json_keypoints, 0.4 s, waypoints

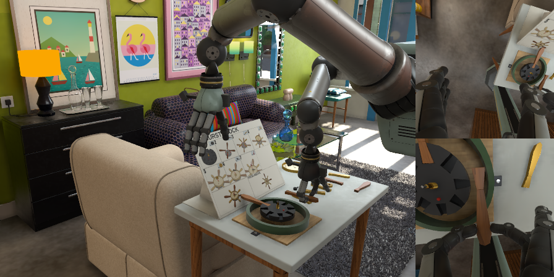R 348 -12 79, -2 -9 -100, -6 -99 9, 20, tips 0 -21 129, 23 92 138, 0 16 131, -23 93 137. L 478 366 349, 0 0 -100, 9 -100 0, 126, tips 0 76 145, 23 -74 147, 0 -74 147, -23 -74 147. Base. Camera -109 1091 640, 61 -74 -29, -77 -64 1
{"right": {"points": [350.2, -1.5, 198.7, 348.9, 7.8, 77.4, 346.4, -32.0, 81.0], "thumb": [0.0, -21.5, 128.9], "index": [23.0, 92.1, 137.7], "middle": [0.0, 16.3, 130.6], "ring": [-23.0, 92.8, 137.3]}, "left": {"points": [478.5, 365.5, 469.4, 484.9, 293.1, 349.2, 471.2, 438.6, 349.7], "thumb": [0.0, 75.7, 144.9], "index": [23.0, -74.0, 146.6], "middle": [0.0, -74.0, 146.6], "ring": [-23.0, -74.0, 146.6]}, "base": [0.0, 0.0, 0.000]}

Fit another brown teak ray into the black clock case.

{"right": {"points": [304.7, 73.4, 186.6, 303.8, 79.8, 66.1, 302.1, 54.5, 67.5], "thumb": [0.0, -19.1, 128.0], "index": [23.0, 92.7, 137.2], "middle": [0.0, 13.1, 128.9], "ring": [-23.0, 96.3, 134.4]}, "left": {"points": [478.6, 365.3, 470.4, 485.1, 292.9, 350.2, 471.4, 438.4, 350.7]}, "base": [0.4, 0.5, -0.001]}
